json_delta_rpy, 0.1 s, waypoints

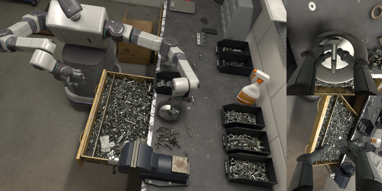R 627 147 346, -27 51 -82, -39 72 57, 27, tips 0 -23 145, 12 21 146, -12 21 146. L 592 672 156, 1 5 -100, 100 -1 1, 10, tips 0 14 145, 12 -14 146, -12 -13 147. Camera 1351 499 1297, -59 -1 -81, -12 99 8

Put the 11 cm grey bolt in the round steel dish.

{"right": {"position": {"x": 0.1, "y": 0.2, "z": 0.2}, "rotation": {"roll": 0.1, "pitch": -0.1, "yaw": -0.3}, "thumb": {"thumb_x": 0.0, "thumb_y": 0.0, "thumb_z": -0.2}, "index": {"index_x": 0.0, "index_y": 0.3, "index_z": 0.1}, "middle": {"middle_x": 0.0, "middle_y": -0.5, "middle_z": 0.0}}, "left": {"position": {"x": 0.1, "y": 0.0, "z": -4.1}, "rotation": {"roll": -0.1, "pitch": 0.1, "yaw": 0.0}, "grip": 0.00, "thumb": {"thumb_x": 0.0, "thumb_y": -21.2, "thumb_z": -10.2}, "index": {"index_x": 0.0, "index_y": 16.0, "index_z": -6.8}, "middle": {"middle_x": 0.0, "middle_y": 19.8, "middle_z": -9.0}}}
